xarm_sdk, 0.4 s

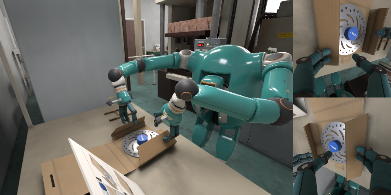R 581 -175 86, 4 46 -89, -8 -89 -46, 60, tips 0 -35 146, 12 42 146, -12 43 146. L 534 -26 87, -4 -47 -88, -8 -88 47, 54, tips 0 35 146, 12 -36 147, -12 -37 146. Base. Camera 932 314 447, -63 -68 -37, -72 69 -3
right.set_servo_cartesian([581.3, -174.7, 86.4, -152.8, -0.1, -5.1])
right.set_gripper_position(404)
right.move_thumb(0.0, -34.7, 145.6)
right.move_index(11.5, 42.2, 146.0)
right.move_middle(-11.5, 42.6, 145.7)
left.set_servo_cartesian([534.0, -25.9, 87.2, 152.2, -0.4, -5.3])
left.set_gripper_position(365)
left.move_thumb(0.0, 34.6, 145.6)
left.move_index(11.5, -36.0, 146.5)
left.move_middle(-11.5, -37.2, 146.2)
base.move(0.0, 0.0, 0.0)

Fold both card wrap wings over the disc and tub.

right.set_servo_cartesian([583.8, -144.4, 64.6, -152.7, -0.2, -5.1])
right.set_gripper_position(371)
right.move_thumb(0.0, -35.0, 145.7)
right.move_index(11.5, 38.8, 147.0)
right.move_middle(-11.5, 34.5, 146.7)
left.set_servo_cartesian([531.2, -55.3, 65.1, 152.1, -0.4, -5.3])
left.set_gripper_position(357)
left.move_thumb(0.0, 35.2, 145.7)
left.move_index(11.5, -34.0, 146.6)
left.move_middle(-11.5, -34.4, 146.5)
